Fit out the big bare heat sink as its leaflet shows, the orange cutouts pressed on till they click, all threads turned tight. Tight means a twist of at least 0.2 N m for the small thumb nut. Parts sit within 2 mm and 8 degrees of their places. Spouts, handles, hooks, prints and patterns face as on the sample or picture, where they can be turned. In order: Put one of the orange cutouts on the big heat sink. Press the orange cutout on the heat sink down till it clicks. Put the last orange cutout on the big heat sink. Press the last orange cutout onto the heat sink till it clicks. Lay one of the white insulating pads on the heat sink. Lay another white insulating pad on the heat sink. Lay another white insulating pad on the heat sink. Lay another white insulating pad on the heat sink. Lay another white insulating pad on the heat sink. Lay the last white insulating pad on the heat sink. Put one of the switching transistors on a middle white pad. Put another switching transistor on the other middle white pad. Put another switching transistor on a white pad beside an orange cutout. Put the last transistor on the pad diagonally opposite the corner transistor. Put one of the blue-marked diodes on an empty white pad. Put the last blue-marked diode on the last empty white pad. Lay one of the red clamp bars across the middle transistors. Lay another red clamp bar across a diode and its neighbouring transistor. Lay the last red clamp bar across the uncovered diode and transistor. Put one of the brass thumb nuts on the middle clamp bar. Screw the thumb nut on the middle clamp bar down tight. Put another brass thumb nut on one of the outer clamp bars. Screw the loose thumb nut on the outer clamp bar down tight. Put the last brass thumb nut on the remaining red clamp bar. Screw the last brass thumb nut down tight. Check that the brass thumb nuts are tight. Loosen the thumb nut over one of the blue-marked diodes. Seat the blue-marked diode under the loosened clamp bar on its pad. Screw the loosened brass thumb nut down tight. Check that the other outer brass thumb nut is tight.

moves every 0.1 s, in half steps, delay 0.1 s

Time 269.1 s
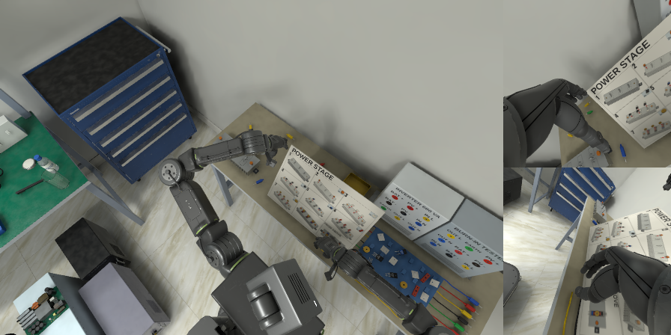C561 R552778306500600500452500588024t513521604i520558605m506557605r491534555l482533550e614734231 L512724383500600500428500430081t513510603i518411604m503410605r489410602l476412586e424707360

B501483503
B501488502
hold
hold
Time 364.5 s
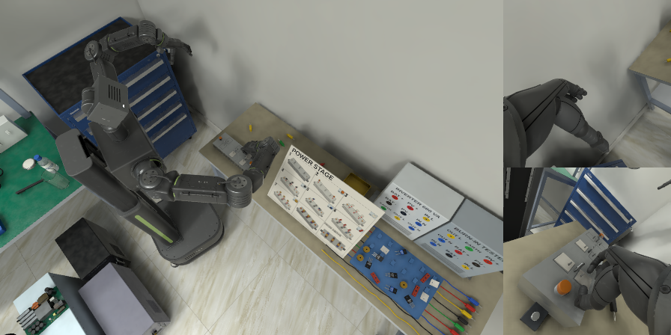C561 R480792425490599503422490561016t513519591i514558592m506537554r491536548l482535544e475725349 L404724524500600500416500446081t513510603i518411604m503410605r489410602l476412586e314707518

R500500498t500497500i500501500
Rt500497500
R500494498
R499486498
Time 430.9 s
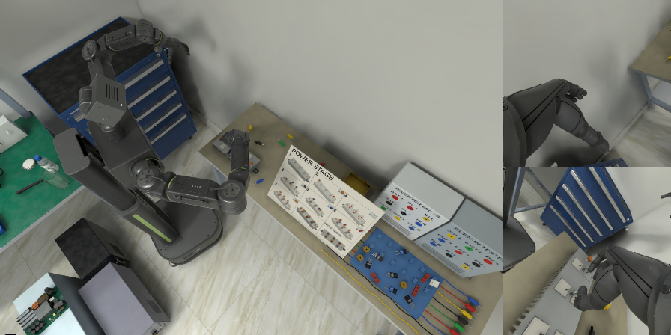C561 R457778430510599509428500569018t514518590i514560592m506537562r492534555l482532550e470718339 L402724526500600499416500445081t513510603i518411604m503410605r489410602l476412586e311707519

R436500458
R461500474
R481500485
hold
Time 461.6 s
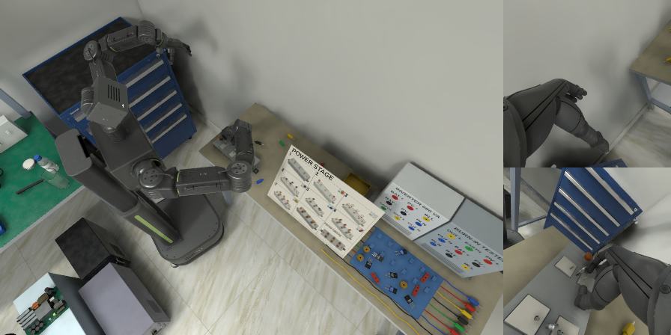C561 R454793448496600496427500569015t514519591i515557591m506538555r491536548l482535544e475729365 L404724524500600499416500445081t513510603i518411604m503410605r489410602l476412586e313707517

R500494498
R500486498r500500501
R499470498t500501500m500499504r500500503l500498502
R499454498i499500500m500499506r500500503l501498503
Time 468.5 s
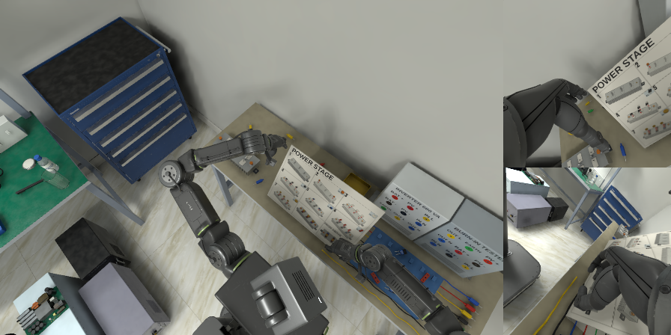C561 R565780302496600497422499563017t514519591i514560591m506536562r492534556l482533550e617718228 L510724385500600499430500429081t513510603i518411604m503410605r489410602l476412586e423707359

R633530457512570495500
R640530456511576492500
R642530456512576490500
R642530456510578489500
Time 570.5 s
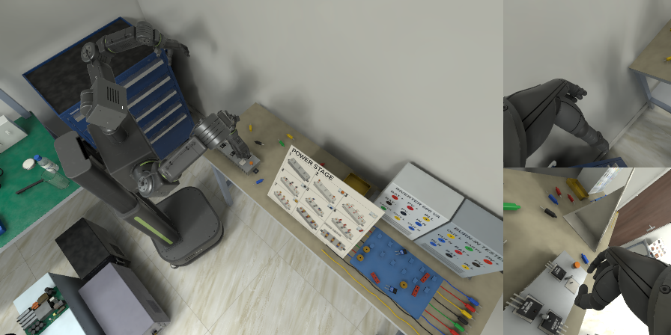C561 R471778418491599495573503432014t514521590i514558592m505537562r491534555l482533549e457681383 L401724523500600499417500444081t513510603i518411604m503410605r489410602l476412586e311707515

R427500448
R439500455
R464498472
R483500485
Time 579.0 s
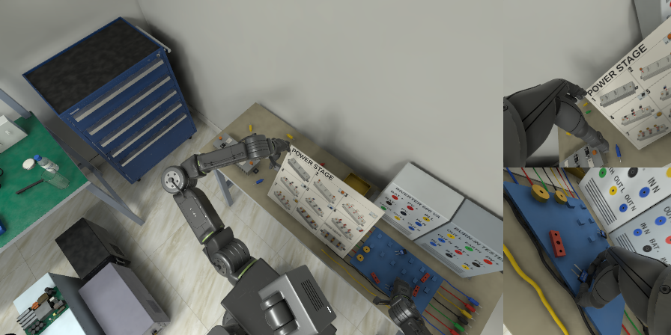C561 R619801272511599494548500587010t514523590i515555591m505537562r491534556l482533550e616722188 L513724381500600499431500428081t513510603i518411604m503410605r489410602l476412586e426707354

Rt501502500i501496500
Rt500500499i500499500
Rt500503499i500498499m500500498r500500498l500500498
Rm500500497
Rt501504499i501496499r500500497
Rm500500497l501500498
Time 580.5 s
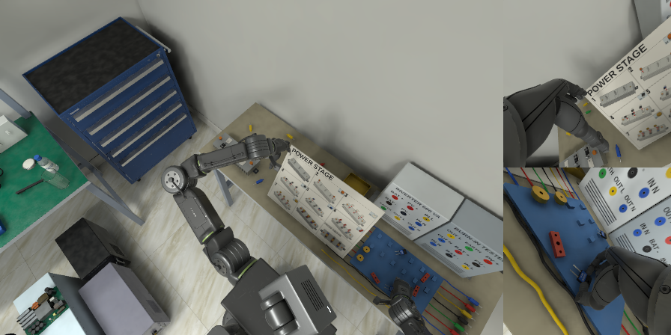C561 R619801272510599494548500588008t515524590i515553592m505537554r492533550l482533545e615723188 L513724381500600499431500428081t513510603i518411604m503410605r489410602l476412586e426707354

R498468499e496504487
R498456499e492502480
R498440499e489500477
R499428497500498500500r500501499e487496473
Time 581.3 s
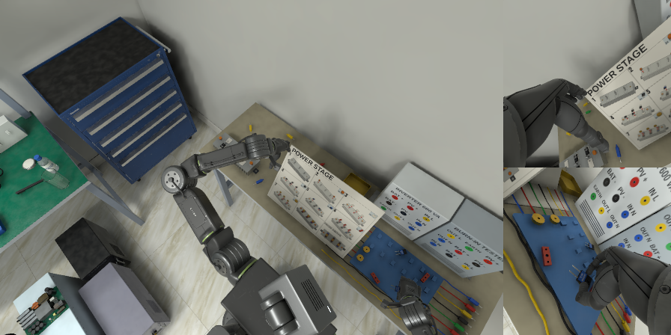C561 R617783271511599495538500593008t515524590i515553592m505537554r492535548l482534544e611723179 L513724381500600499431500428081t513510603i518411604m503410605r489410602l476412586e426707354

R468444466500448500500
R469452468500460500500
R479468480500476500500
hold
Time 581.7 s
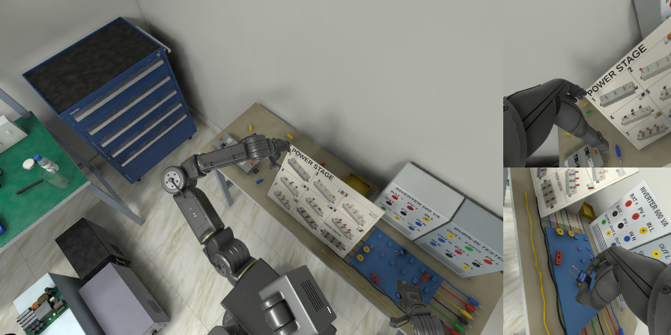C561 R613774266513599499510500600008t515524590i515553592m505537554r492535548l482534544e604725169 L513724381500600499431500428081t513510603i518411604m503410605r489410602l476412586e426707354

hold
R498498499
hold
hold
B500503500
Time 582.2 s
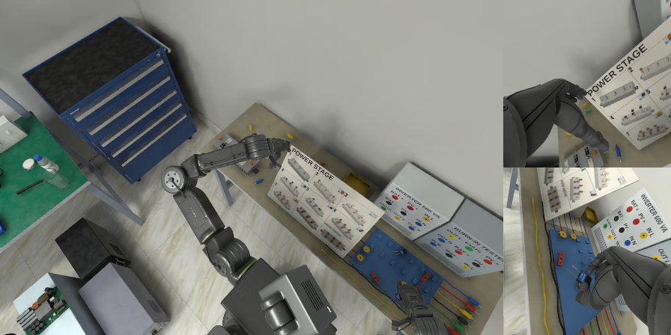C561 R612773265512599499507500600008t515524590i515553592m505537554r492535548l482534544e603726168 L513724381500600499431500428081t513510603i518411604m503410605r489410602l476412586e427706354

R499500497 B500508499
B499514498
B499520497
B498525496
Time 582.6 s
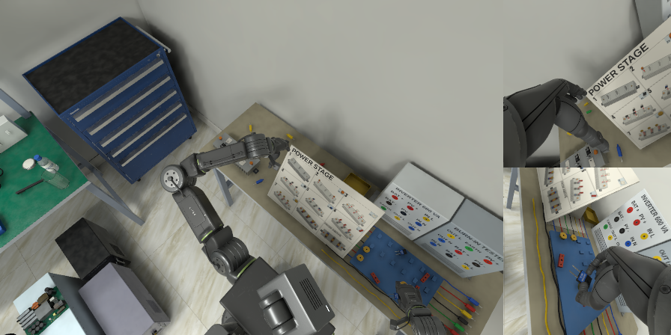C561 R610773266512599499507500600008t515524590i515553592m505537554r492535548l482534544e600726169 L512724382500600500431500428081t513510603i518411604m503410605r489410602l476412586e425706356

B498531495
B498536494
B498542494
B498547493
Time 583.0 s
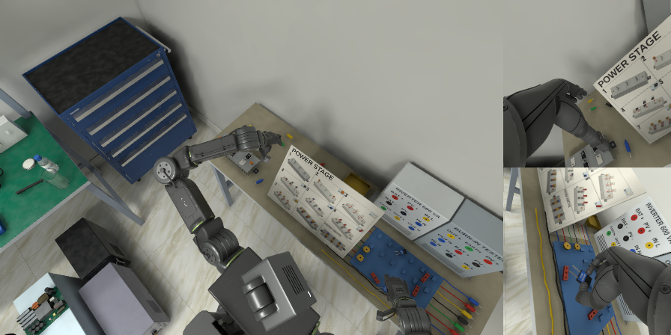C561 R601773272512599499508500600008t515524590i515553592m505537554r492535548l482534544e590726176 L504724390500600500430500429081t513510603i518411604m503410605r489410602l476412586e417706365

B498551492
B498555491
B497559491
B497564491
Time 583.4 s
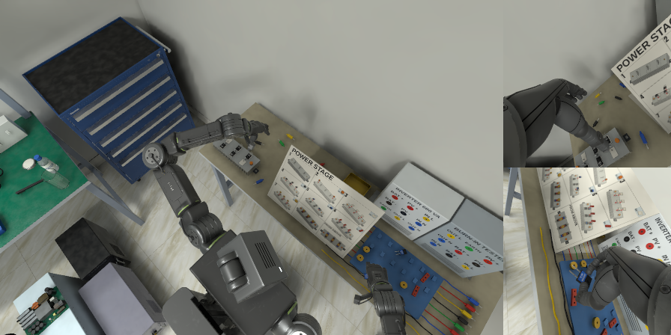C561 R586773284512599498510500599008t515524590i515553592m505537554r492535548l482534544e573726187 L492724404500600500428500430081t513510603i518411604m503410605r489410602l476412586e405706380

B497567490
B497570489
B497572489
B497574489
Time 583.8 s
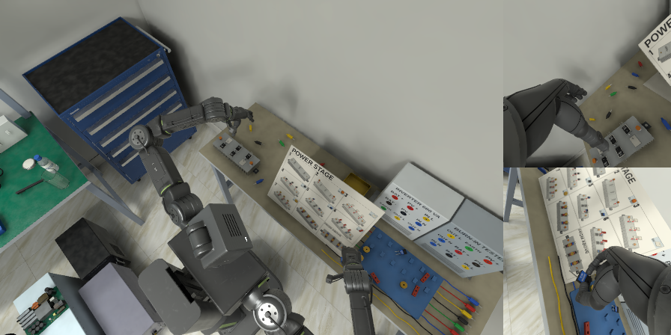C561 R567773299512599498513500599008t515524590i515553592m505537554r492535548l482534544e551726203 L476724421500600500426500433081t513510603i518411604m503410605r489410602l476412586e388706400

B496575489
B496576488
B496577488
B497578488
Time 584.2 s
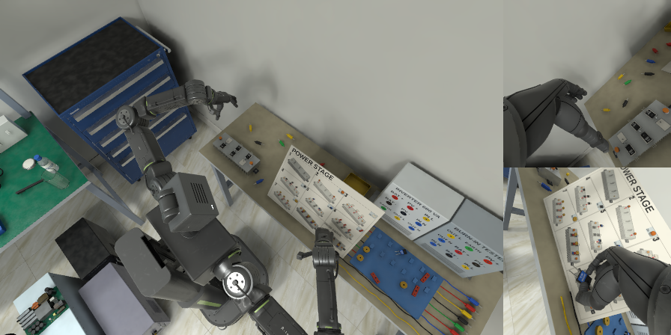C561 R546773317512599498516500599008t515524590i515553592m505537554r492535548l482534544e527726221 L459724442500600500424500435081t513510603i518411604m503410605r489410602l476412586e370706424

B497578489
B497577488
B496576488
B496574488
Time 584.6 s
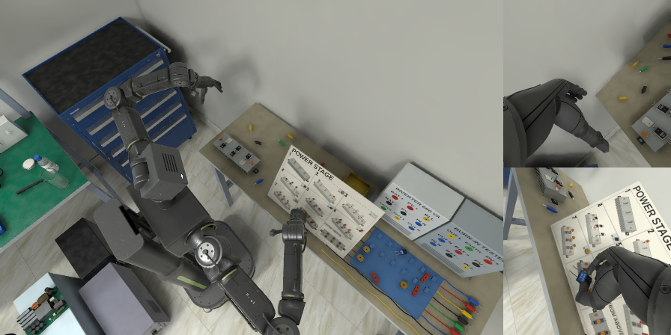C561 R525773337512599497520500598008t515524590i515553592m505537554r492535548l482534544e503726241 L442724465500600499422500437081t513510603i518411604m503410605r489410602l476412586e353706449

B497572489
B497570490
B497567490
B497564491
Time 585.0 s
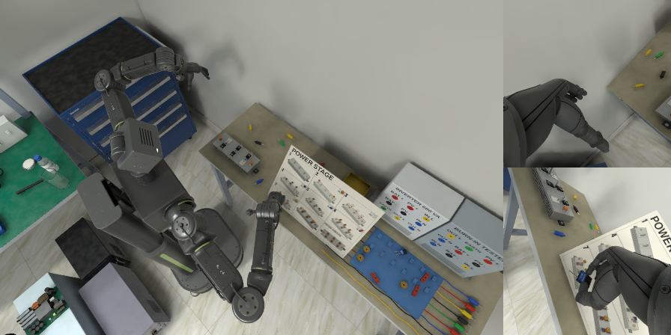C561 R508773353512599497523500597008t515524590i515553592m505537554r492535548l482534544e480726261 L429724483500600500420500440081t513510603i518411604m503410605r489410602l476412586e337706473

B497560491
B497556492
B497551492
B498547493
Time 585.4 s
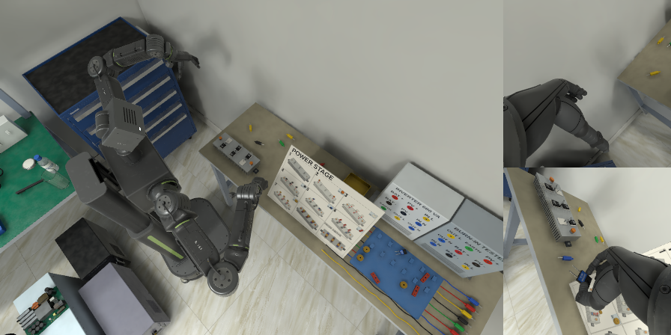C561 R491773370512599496525500597008t515524590i515553592m505537554r492535548l482534544e462726278 L416724502500600499419500442081t513510603i518411604m503410605r489410602l476412586e324706494

B498543493
B498538494
B498532495
B499526496
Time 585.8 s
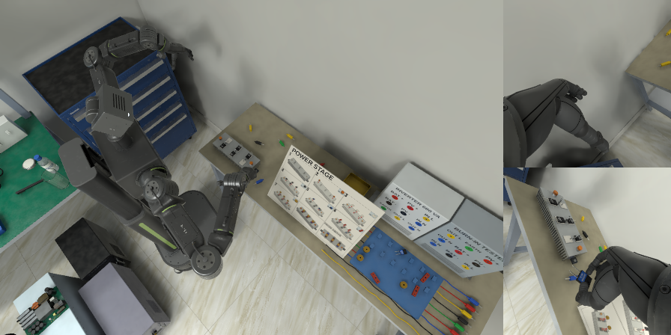C561 R480773382512599496527500596008t515524590i515553592m505537554r492535548l482534544e449726290 L407724516500600499417500444081t513510603i518411604m503410605r489410602l476412586e316706509

R501500496502500501500 B499520497
R501500496 B499514498
B500509499
hold
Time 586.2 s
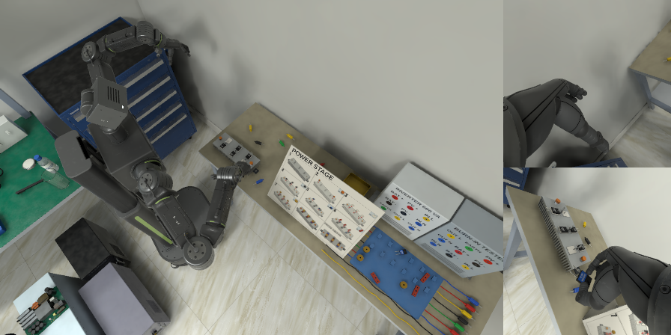C561 R473773389512599496528500596008t515524590i515553592m505537554r492535548l482534544e443726296 L402724524500600499417500444081t513510603i518411604m503410605r489410602l476412586e312706516

hold
hold
hold
hold
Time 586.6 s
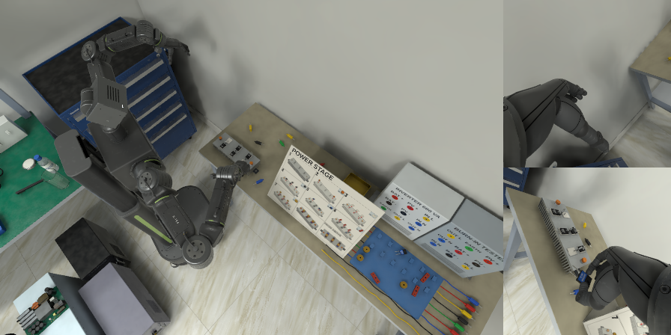C561 R473773390512599497528500596008t515524590i515553592m505537554r492535548l482534544e442726297 L402724525500600500417500445081t513510603i518411604m503410605r489410602l476412586e311706517

hold
hold
hold
R498504516500482500500
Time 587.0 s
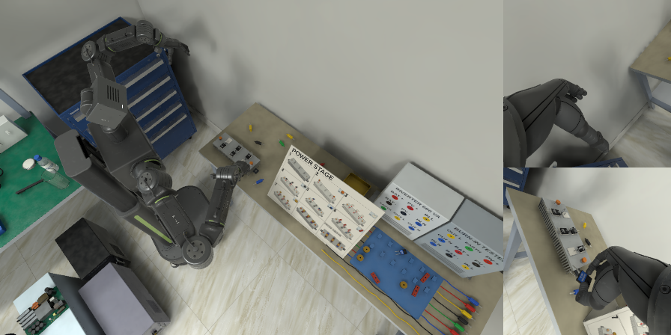C561 R473773390512599497528500596008t515524590i515553592m505537554r492535548l482534544e442726297 L402724525500600500417500445081t513510603i518411604m503410605r489410602l476412586e311706517

R497510534500460500500
R498518555500440500500
R498520565500430500500
R499522570500424500500
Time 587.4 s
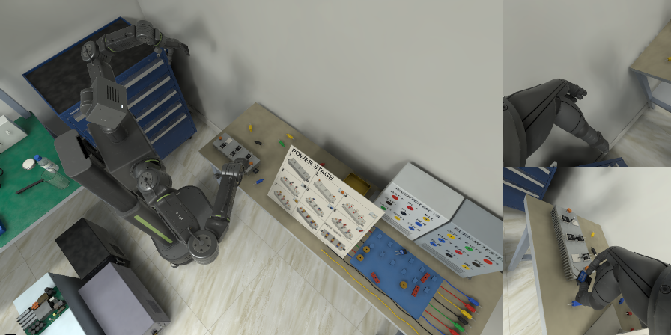C561 R473774395512599498511500599008t515524590i515553592m505537554r492535548l482534544e447724301 L402724525500600500417500445081t513510603i518411604m503410605r489410602l476412586e311706517

R496522571502422500500
R496522571502422500500
R497524569502422499500e567486600
R497532559502426499500
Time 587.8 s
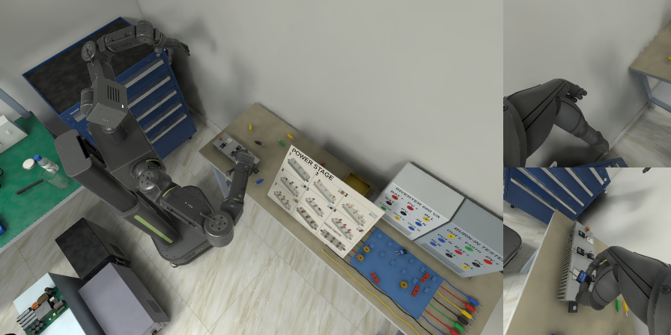C561 R472779408511599504461500592008t515524590i515553592m505537554r492535548l482534544e460720314 L402724525500600500417500445081t513510603i518411604m503410605r489410602l476412586e311707517

R498540549502434499500
R498546531502456499500
R498544516
R499530504
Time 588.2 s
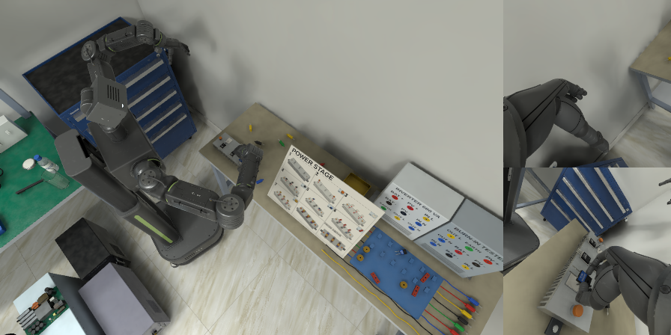C561 R472786417509599508432500573008t515524590i515553592m505537554r492535548l482534544e468721329 L402724525500600500417500445081t513510603i518411604m503410605r489410602l476412586e311706517

R498514500
R498502500500500500500
hold
hold
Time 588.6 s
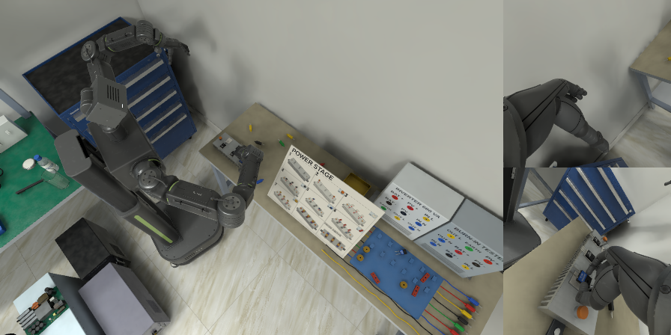C561 R472789417509599509431500572008t515524590i515553592m505537554r492535548l482534544e469722330 L402724525500600500417500445081t513510603i518411604m503410605r489410602l476412586e311706517

R499500498
R499502498500498500500
R499504496
R500504498
R500506498
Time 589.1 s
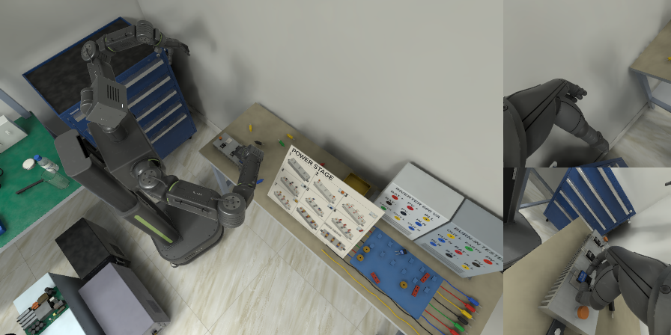C561 R472789417509599509430500572008t515524590i515553592m505537554r492535548l482534544e469723331 L402724525500600500417500445081t513510603i518411604m503410605r489410602l476412586e311706517

hold
hold
R498500500
hold
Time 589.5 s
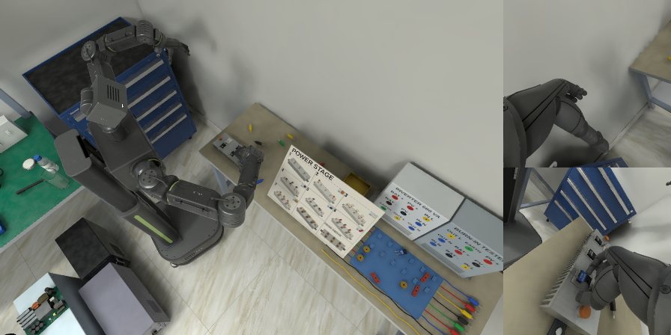C561 R472790417509599509430500571008t515524590i515553592m505537554r492535548l482534544e469723331 L402724525500600500417500445081t513510603i518411604m503410605r489410602l476412586e311706517

hold
R499504498
R499508498
R499508498
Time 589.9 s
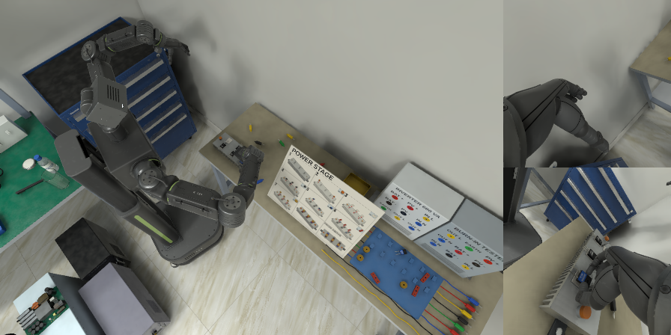C561 R472790417509599509430500571008t515524590i515552592m505537554r492535548l482534544e469723331 L402724525500600500417500445081t513510603i518411604m503410605r489410602l476412586e311706517

R498506500
hold
Rt499502499
Rt500501500i500499500
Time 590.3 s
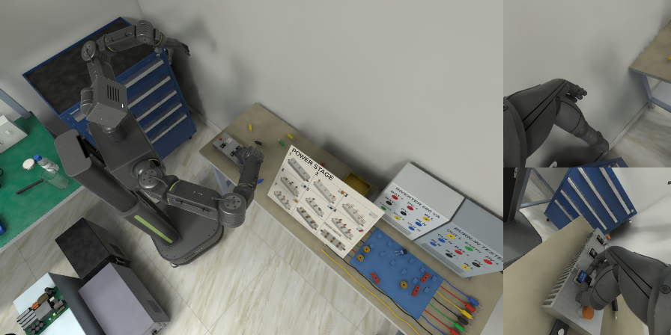C561 R472792417509599509430500571008t515524590i515552592m505537554r492535548l482534544e469724331 L402724525500600500417500445081t513510603i518411604m503410605r489410602l476412586e311706517

Rt500499500i500501500
Rt500498500i500502500
Rt500498500i500502500
Rt500497500i500503500
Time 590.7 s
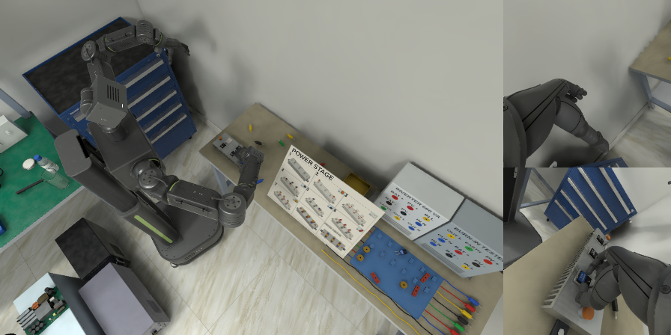C561 R472792417509599508430500571010t515523590i515554592m505537554r492535548l482534544e469724331 L402724525500600500417500445081t513510603i518411604m503410605r489410602l476412586e311706517

Ri499504500m500500504r500500503l500499502
Rm500500505l500499504
R499498498m500500505r500499502
R499494498m500500504r500498503l500500503
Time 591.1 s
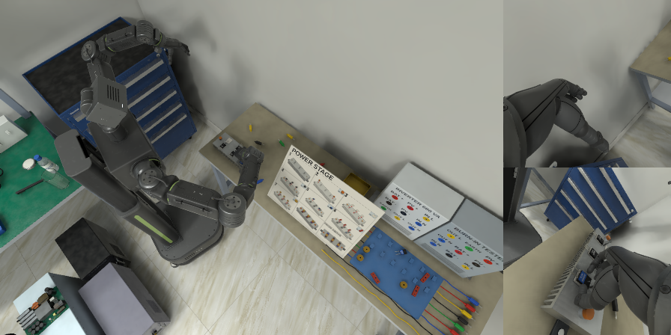C561 R472792417509599509430500571014t514520590i514558592m505537558r492535551l482533546e469724331 L402724525500600500417500445081t513510603i518411604m503410605r489410602l476412586e311706517

R499486498m500500503
R498468500r500499502
R498454500r500500502l501500501
R495444497e496476493
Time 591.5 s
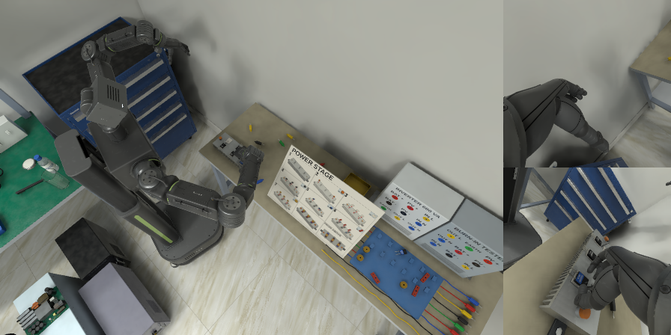C561 R472789417509599509430500571014t515520590i514558592m505537562r492533553l482533549e469723330 L402724525500600500417500445081t513510603i518411604m503410605r489410602l476412586e311706517

R491446494
R485454488r500501501l500500501
R475466483
R463478476
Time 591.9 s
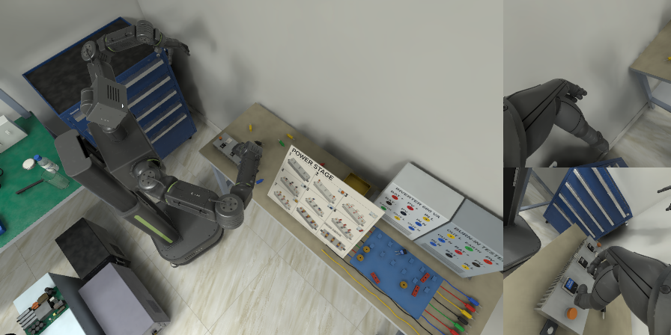C561 R471780416509599509430500571014t515520590i514558592m505537562r492533555l482533550e468719328 L402724525500600499417500445081t513510603i518411604m503410605r489410602l476412586e311706517

R452488469
R447494464
R449498464
R463498474
